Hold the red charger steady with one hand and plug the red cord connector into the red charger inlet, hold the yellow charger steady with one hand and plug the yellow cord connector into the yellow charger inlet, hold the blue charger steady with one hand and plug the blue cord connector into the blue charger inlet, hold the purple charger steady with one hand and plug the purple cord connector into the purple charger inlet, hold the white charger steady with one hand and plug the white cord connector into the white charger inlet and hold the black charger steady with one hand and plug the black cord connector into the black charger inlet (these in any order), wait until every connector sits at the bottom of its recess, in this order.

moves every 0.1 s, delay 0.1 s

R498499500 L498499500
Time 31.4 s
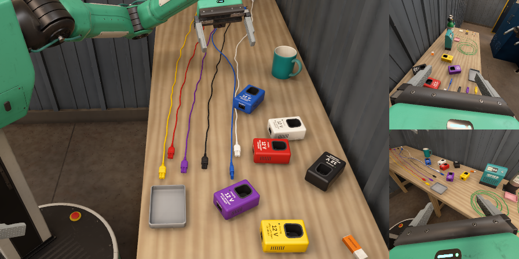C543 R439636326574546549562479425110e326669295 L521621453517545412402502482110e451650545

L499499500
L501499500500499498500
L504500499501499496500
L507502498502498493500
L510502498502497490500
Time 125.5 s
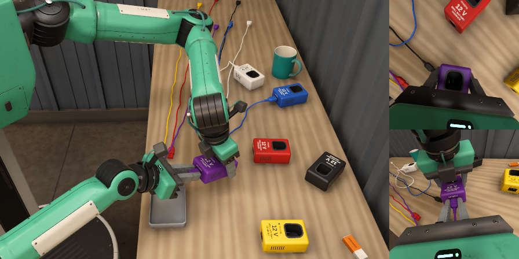C543 R502680404575545548553501415018e388661319 L519688416519597513553501415065e498634501

R501499502
R497498500
R494497497
R493497497e498498495
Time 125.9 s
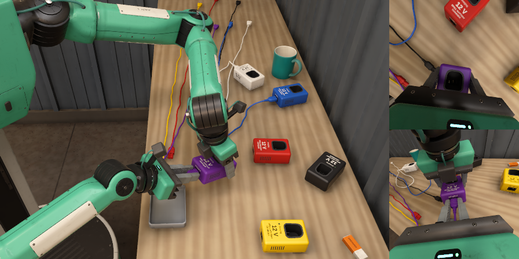C543 R500680403576545547553500415018e386662318 L518688415518598512553501415065e499634501

R494497497e498497495
R495498498e499498497
hold
hold
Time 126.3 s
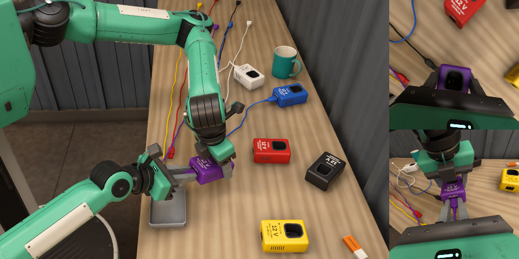C543 R499679402576545547553500415018e386662317 L517688414518598511552500415065e499634500

hold
R496498499500500500522
hold
hold
hold
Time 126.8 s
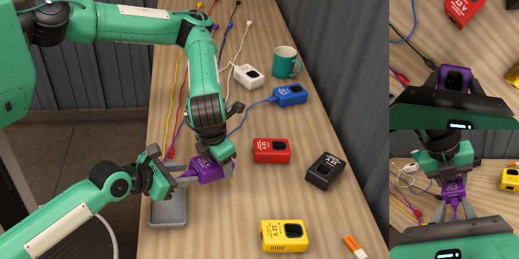C543 R499679402576545547553500415040e385662317 L517688414518598512553500415065e499634500

R499499500
hold
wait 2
R497495499 L503499503
R495489497 L510499507500501500500
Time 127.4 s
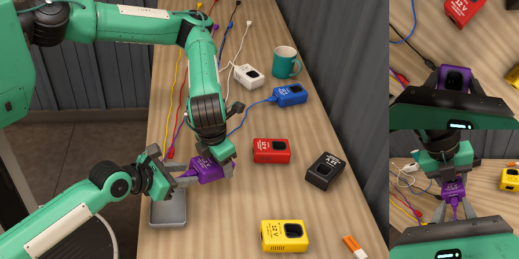C543 R498678402576545547553500415040e385662316 L518688415518598512553501415065e498634501

R492483496 L519496513500505499500
R490479495 L528491519500508498500
R492481496 L534486523500512498500
R494486498 L537482526501516497500
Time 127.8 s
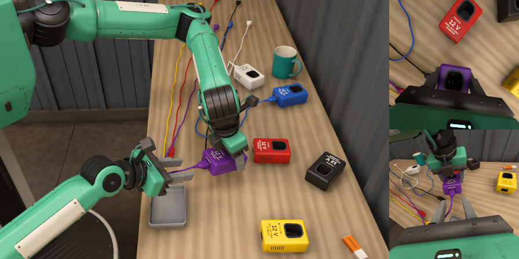C543 R495671400576545547553500415040e384659313 L530685422521597510542500409065e497629508

R496493499 L537484526501517497500
L538487526501518496500
L537491525501518496500
L538494525501518496500
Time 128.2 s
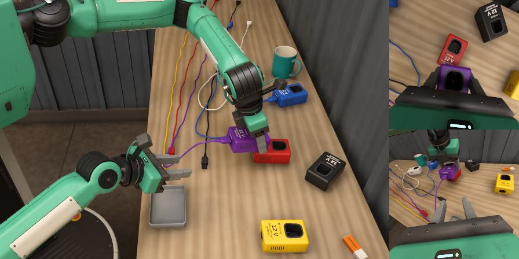C543 R495669400576545547553500415040e384658312 L547681434528596504516500401065e493623516

L538495525500518496500
L538496526500518496500
L537497525500517497500
L537498524499518497500
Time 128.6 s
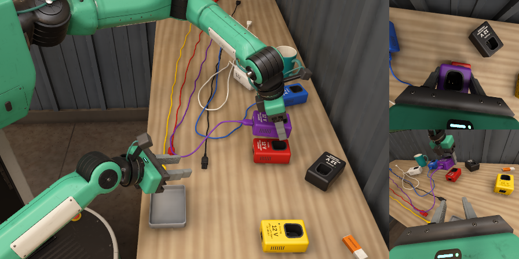C543 R495669400576545547553500415040e384658312 L565680445533594496489500401065e491620521

L537501524499518496500
L537506525499518496500
L534512523499516497500e502503496
L530517520499515497500e505505492
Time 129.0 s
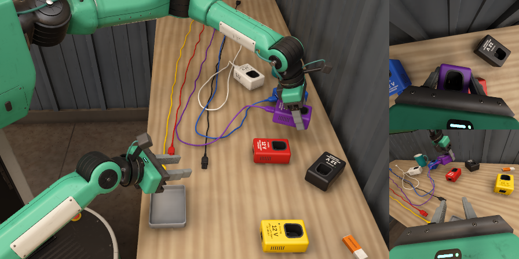C543 R495669400576545547553500415040e384658312 L582683456535592486463500407065e490619522

L521522514499511497500
L511526508499506498500
L503526503
L499522500500501500500
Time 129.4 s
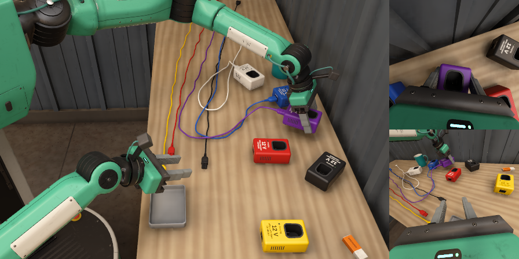C543 R495669400576545547553500415040e384658312 L589695460536591480453500412065e491623520

L498514499
L498507499
hold
L498499500500500500525
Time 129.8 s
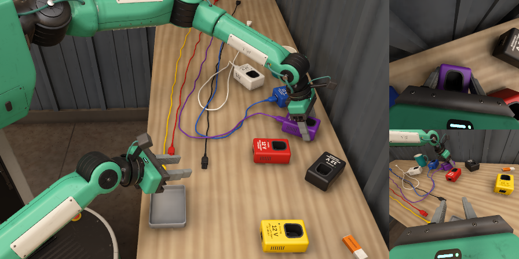C543 R495669400576545547553500415040e384658312 L589699460536591480453500412065e492625519

hold
hold
hold
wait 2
R493496497 L496493501
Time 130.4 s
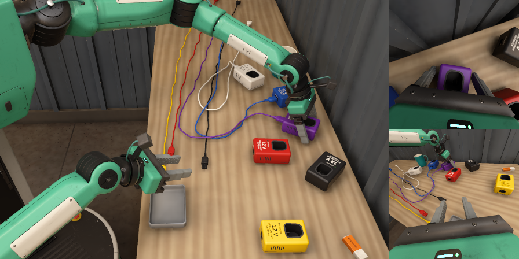C543 R495669400576545547553500415040e384658312 L589699460536591480453500412090e492625519

R487493494e494495491 L493485503
R479490490 L488475505
R474488487 L484468505501501500500
R477489489 L478468501501504501500
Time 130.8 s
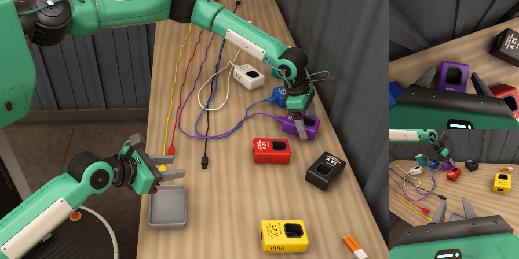C543 R489666396576545547553500415040e378657306 L585692462536591480453500412090e489619524

R484492493 L473472495501508503500
R492496496500500501500 L467479488502512504500
L463485483503515505460
R499499500 L460490480504517505460
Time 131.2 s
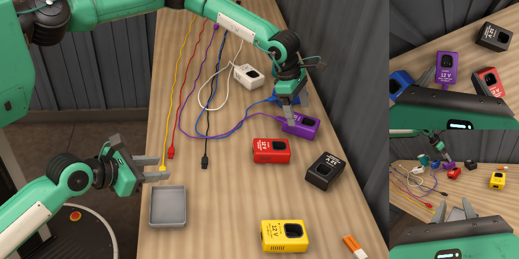C543 R483664393576545547553501415040e375657304 L573681458529593478441500419090e485613529

L459493479504517505460
L458497479505518505466
L458500480505518505500
L458503480505517504500
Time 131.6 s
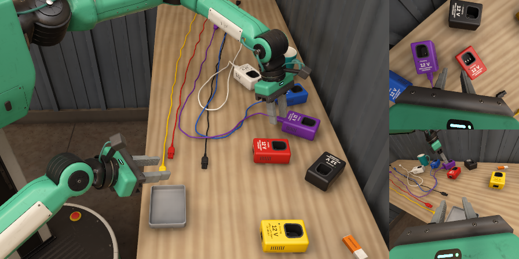C543 R483664393576545547553501415040e375657304 L555679449517596479422500438026e485613530

L460503480505517503500
L460503480506517503500
L460503481506517503500
L460504481506517503500
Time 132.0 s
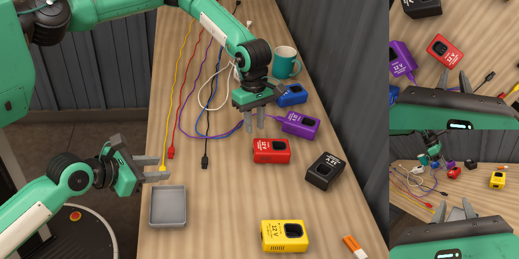C543 R483664394576545547553501415040e375657304 L538681440508598484408501460026e486615528

L461506481506517503500
L460510481506517502500
L460513481506517501500
L463515482506517501500e511512482
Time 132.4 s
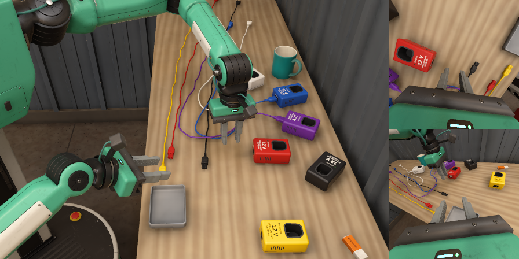C543 R483664393576545547553501415040e375657304 L521685432501600492401500485026e490620523

L465515483505516501500e511512480
L474511488504511500500e507514485
L482508492503507500500e505511489
L491503497
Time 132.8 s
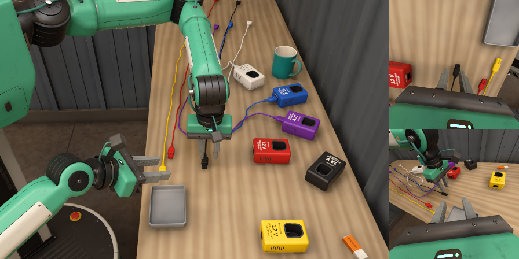C543 R483664393576545547553501415040e376657304 L508691426500600499400500506026e493625517

L497499499500501500500
hold
hold
L499503500
L499507500
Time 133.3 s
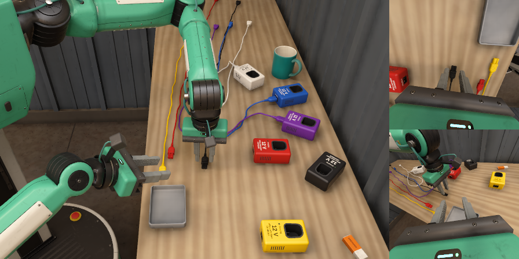C543 R483664394576545547553501415040e376657304 L507692425500600500400500508026e493625516

L499512500
L499514500
L499514500
L499511500
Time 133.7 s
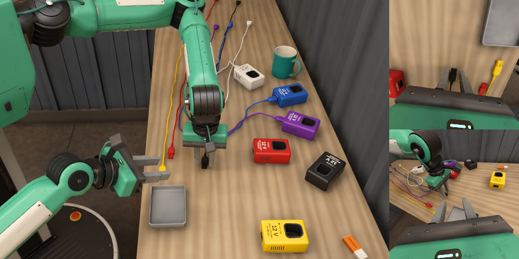C543 R483664393576545547553501415040e376657304 L507698425500600500400500508026e493627516

L499508501
L499504501
L499501500
hold
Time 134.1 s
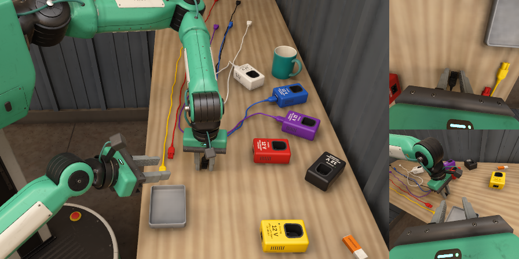C543 R483664394576545547553501415040e376657304 L507701425500600500400500508026e493628516

L499500499500499500474
hold
hold
L498500500
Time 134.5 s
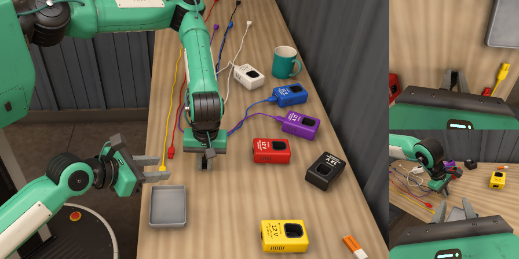C543 R483664393576545547553501415040e376657304 L507701425500600500400500507015e493628515

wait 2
L498494500
L498488500
L499479500
L499474500500497500500
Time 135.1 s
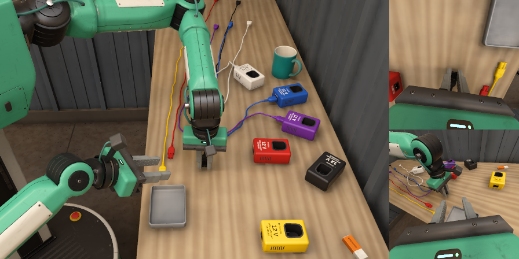C543 R483664393576545547553501415040e376657304 L507696425500600500400500507015e493626516

L499478499501492500500
L500484498502489500500
L500490497502485500500
L500494497502482500500
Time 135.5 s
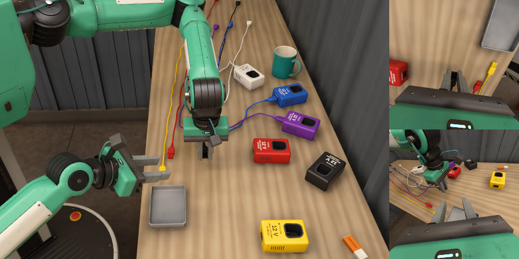C543 R483664393576545547553501415040e376657304 L507689424499600502400500490015e494625515

L499496497502481500500
L499496497502481500500
L500496497501481500500
L500496497501481500500
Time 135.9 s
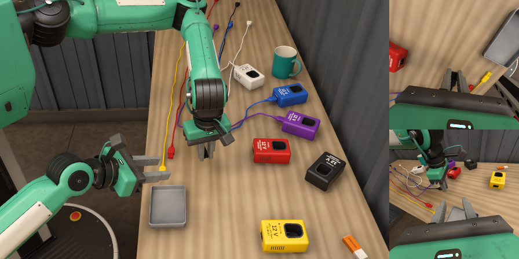C543 R483664393576545547553501415040e376657304 L508688423498600504408500462015e495627513

L499497497502481501500
L499496496502481501500
L500496496501481501500
L499496497501481501500
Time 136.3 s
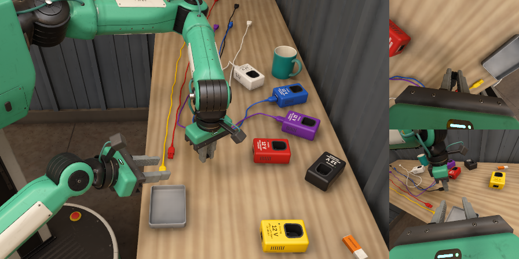C543 R483664393576545547553501415040e376657304 L508687422495600505423499437015e496628511

L499496497502481501500
L499496497502482501500
L499496497501482501500
L499496496501481501500e502499497
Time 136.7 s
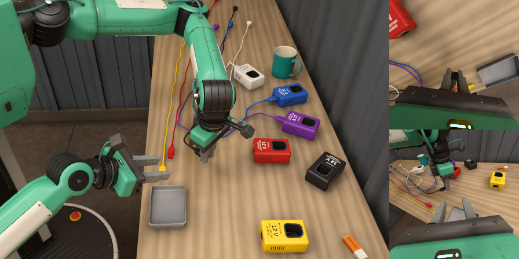C543 R483664393576545547553501415040e376657304 L508686420492599506443500418015e496629509

L499496496501481501500
L499496496500481502500
L499496496500481502500
L499496497501481502500
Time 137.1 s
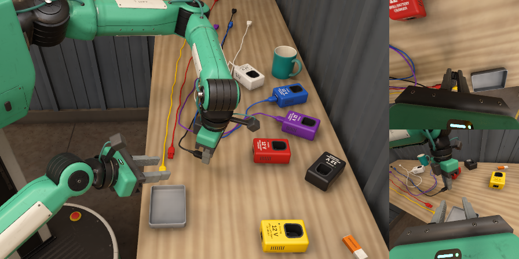C543 R483664393576545547553501415040e376657304 L509684419488599503470500405015e497629508

L499496496501481501500
R499499500 L500496496500481501500
R502500503 L499496496500481502500
R506502507 L499496496500481502500
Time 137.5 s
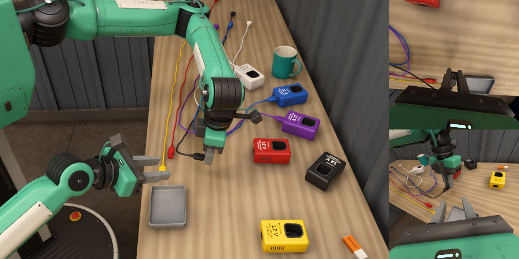C543 R484664394576545547553501415040e376657305 L509683417484599500499500400015e497629508

R513504511 L500496496500481502500
R518506515e519499515 L500496496499481502500
R521508518 L500496495499481501500
R522508518499500499500 L499496496499481501500
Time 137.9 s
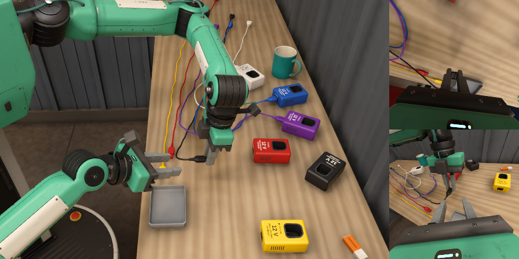C543 R492667400575545547553501415040e383658311 L509682415483598495528500404015e496629508

R521507517 L499496496499482501500
R518506516 L500496496499484501500
R513505512 L500497496500488501500
R509503508 L499498497500492501500
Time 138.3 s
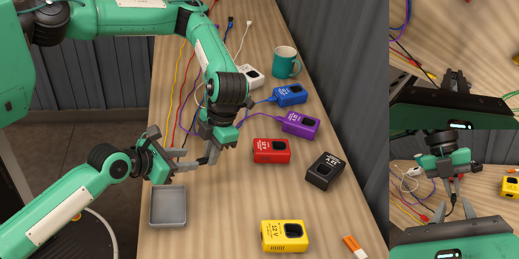C543 R500671407576545547553500415040e390659319 L510681413483598490550500413015e496629509

hold
L498498500500499500500
R498499500
hold
